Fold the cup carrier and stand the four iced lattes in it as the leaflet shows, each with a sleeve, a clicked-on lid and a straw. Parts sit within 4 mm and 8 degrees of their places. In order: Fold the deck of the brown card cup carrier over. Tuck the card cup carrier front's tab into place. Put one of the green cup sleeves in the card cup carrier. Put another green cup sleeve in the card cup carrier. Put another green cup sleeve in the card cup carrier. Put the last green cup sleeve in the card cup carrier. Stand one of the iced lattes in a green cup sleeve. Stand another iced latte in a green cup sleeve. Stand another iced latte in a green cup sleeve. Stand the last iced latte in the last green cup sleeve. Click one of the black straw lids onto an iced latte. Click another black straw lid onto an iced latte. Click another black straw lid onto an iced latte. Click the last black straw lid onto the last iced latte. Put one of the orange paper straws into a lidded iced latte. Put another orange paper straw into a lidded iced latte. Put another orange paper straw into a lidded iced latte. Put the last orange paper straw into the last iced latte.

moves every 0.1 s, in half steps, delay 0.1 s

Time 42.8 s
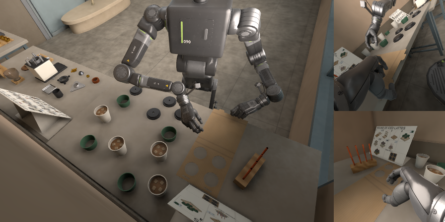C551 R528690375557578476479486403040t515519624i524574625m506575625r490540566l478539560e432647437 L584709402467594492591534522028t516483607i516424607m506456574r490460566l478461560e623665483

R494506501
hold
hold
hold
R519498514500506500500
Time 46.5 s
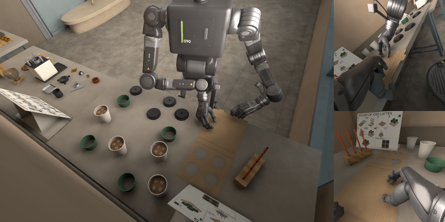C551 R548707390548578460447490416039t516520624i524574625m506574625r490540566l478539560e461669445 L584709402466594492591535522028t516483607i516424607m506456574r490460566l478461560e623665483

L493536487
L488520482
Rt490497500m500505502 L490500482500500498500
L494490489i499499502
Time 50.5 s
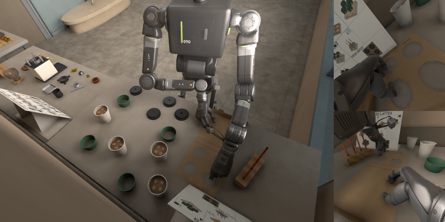C551 R547707389548578460447489416035t518524624i524573625m507574624r490541563l479540557e460669446 L541707324500600500553499585024t517480606i516425607m506456574r490460566l478461559e589670412

hold
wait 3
Rl501500501 L502500500
hold
hold
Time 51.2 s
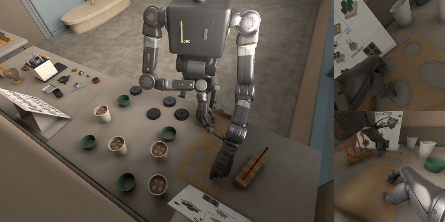C551 R547707389548578460447489416035t518524624i524574625m507574625r490541564l479539558e460669446 L541707324500600500554500584024t517480606i516425607m506456574r490460566l478461559e589670412

hold
L498502500
L494510499
L490520500500502500500
L490526500
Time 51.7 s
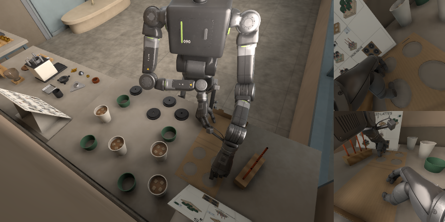C551 R547707389548578460447489416035t518524624i524574625m507574625r490541564l479539558e460669446 L541709324500600500554499584024t517480606i516425607m506456574r490460566l478461559e589670412

L494524501
L498518500
hold
hold
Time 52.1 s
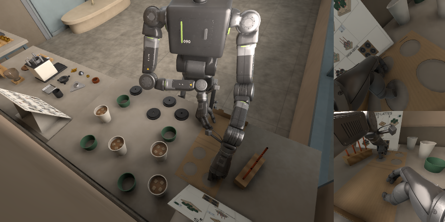C551 R547707389548578460447489416035t518524624i524574625m508574625r490541564l479539558e460669446 L540712324500600500554500584024t517480606i517426606m506456574r490460566l478461559e588671413

Lt500499501i500502502
L500504502t500496500i500504501
R500514502
Lt500497500i500505500
L502504502t500497501i500504501
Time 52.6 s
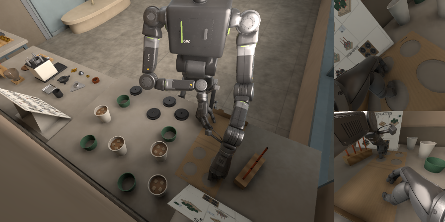C551 R547707389548578460447489416035t518524624i524574625m507574625r490541564l479539558e460669446 L540712324500600500554500584019t517477606i517429607m506456574r490460566l478461559e588671413

Li500504501
Lt500497500i500504501
R498516502 Lt501497500i501505501
L500504502t500502499i501505500
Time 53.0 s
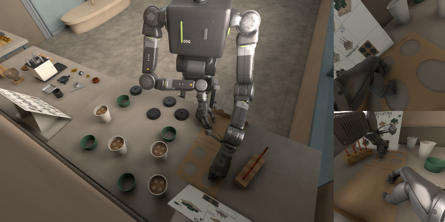C551 R547707389548578460447489416035t518524624i524574625m507574625r490541564l479539558e460669446 L540712324500600500554500584015t517475607i517433607m506456574r490460566l478461559e588671413

L500502502t500501500i500500501
Lt500496498i500504498m500500499r500499499
Lt501491498i501507497m500500497r500500497l501500497
Lt501489496i502510495
Li502511495m500500497r500500497
L500504500t501489496i502512495m500500497r500500497l501499497
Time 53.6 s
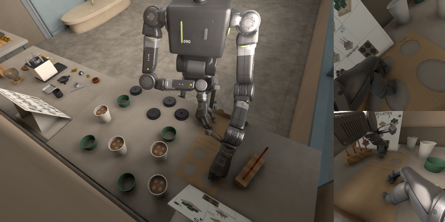C551 R547707389548578460447489416035t518524624i524574625m507574625r490541564l479539558e460669446 L540712324500600500554500584014t517474607i518434608m506456571r490460564l479461557e588671413

Lm500500497r500500497
Lm500500497r500500497
Lm500500497r500500497l500500498
hold
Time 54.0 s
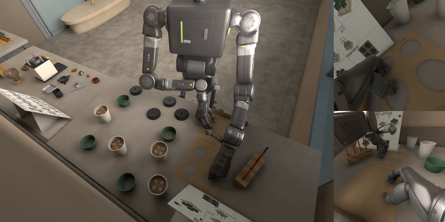C551 R547707389548578460447489416035t518524624i524574625m507574625r490541564l479539558e460669446 L540712324500600500554500584014t517474607i518434608m506456568r490460561l479460554e588670413

Lm500500497r500499497l500500498
L500498500497500503500
L500494502489502506500
L503486505482502512500m500499498r499499499l500499499
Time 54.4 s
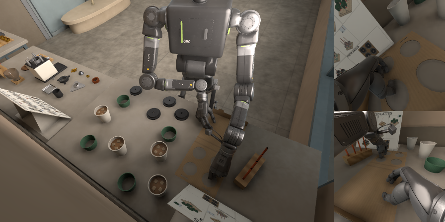C551 R547707389548578460447489416035t518524624i524574625m507574625r490541564l479539558e460669446 L540712324499600499554502584014t517474607i518434608m506456564r490459557l479460552e588671413

L504474507473500516500t500493497i501509495
L506466509468500521500t500494498i501509496r499499499
L509462512466500522500t501493497i502510495r500498499l500499499
L509462514466500522500t501492497i502511494
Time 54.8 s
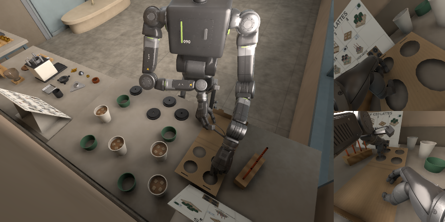C551 R547707389549578460447490416035t518524624i524574625m507574625r490541564l479539558e460669446 L540707325488597481554523581014t517473606i517433609m506455563r490459556l478459551e593674421

L510462516466500522500t501491497i503513494
L513466520466500524500t501490496i503514493
L513466522466500524500
L515468523464500522500
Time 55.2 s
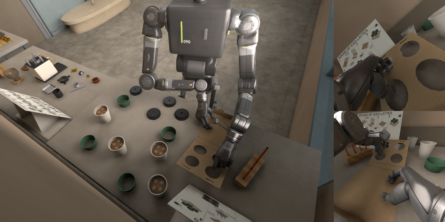C551 R547707389549578460447490416035t518524624i524574625m507574625r490541564l479539558e460669446 L541699327473587459548549573013t518473607i518434609m506455563r490457556l478458551e599677431

L515470523466500522500i501513493
L516472527466500522500
L518474527466502522500
L518478527468502521500t501491496i502512494
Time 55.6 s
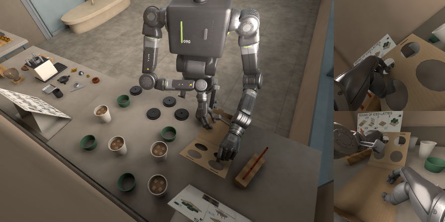C551 R547707389549578460447490416035t518523624i524574625m507573625r490541564l479539558e460669446 L544692330462571441539570560003t518467604i519442605m506455563r490457556l478458551e609676439

L517478521470500521500t501495499i501504500
L510484518477500515500t500506504i499496505m500501512r500503510l501503509
L504492509486500509500t499503504i499499505
Lt499501503i499501504
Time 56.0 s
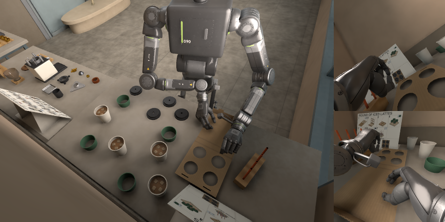C551 R547707389548578460447489416035t518524624i524574625m507574625r490541564l479539558e460669446 L547688334454554429530584545000t518464604i519445606m506457568r490459561l479460555e622671440

hold
Lt500496500i501504500
Lt500503500i499493499
Lt500509500i499487499
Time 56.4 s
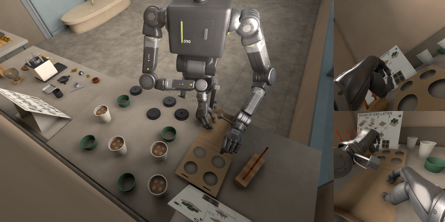C551 R547707389548578460447489416035t518524624i524574625m507574625r490541564l479539558e460669446 L547688334454552429529585544000t518463606i519448608m506457574r490460566l479461559e623671439

Lt499515501i497482500
Lt499517501i498482500
Lt498513502i498487500
Lt498507500
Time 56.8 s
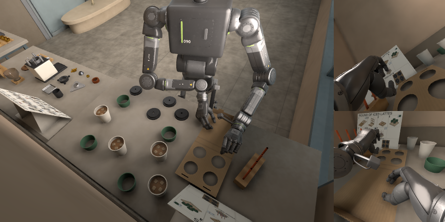C551 R547707389548578460447489416035t518524624i524574625m507574625r490541564l479539558e460669446 L547688334454552429529585544022t517479607i517427608m506456574r490460566l479461559e623671439

hold
Lt500501499
L498500498502500500500
L497502495507500496500
L492506490512500491500
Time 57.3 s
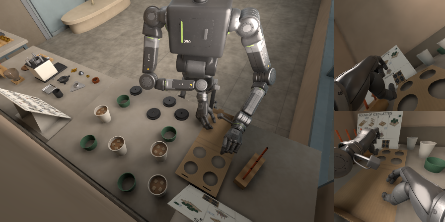C551 R547707389548578460447489416035t518524624i524574625m507574625r490541564l479539558e460669446 L546688334454553429529585544029t516484607i516423607m506456574r490460566l479461559e622671439

L488510482519500486500
L485512477527500482500
L482514475532500479500
L482516475534500478500
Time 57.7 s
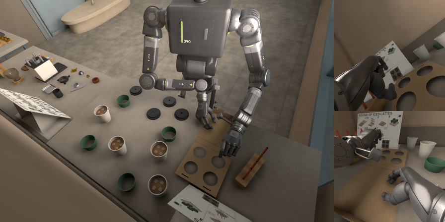C551 R547707389548578460447489416035t518524624i524574625m507574625r490541564l479539558e460669446 L545690332458564436535577554029t516484607i516422607m506456574r490460566l479461559e616674440

L482516475534500478500
L481514471534500478500t499504504i499496504
L476504464534500478500
L471494459536500478500e449484419
